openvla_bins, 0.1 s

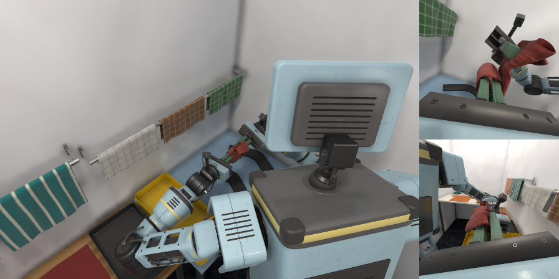R 109 31 1020, -70 49 -52, -66 -71 23, 8. L 96 61 1076, 67 -50 55, 74 38 -55, 4. Base. Camera 1099, 2 -72 -70

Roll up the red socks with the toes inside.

126 126 130 121 132 123 20 128 128 128 124 132 123 9 128 128 128
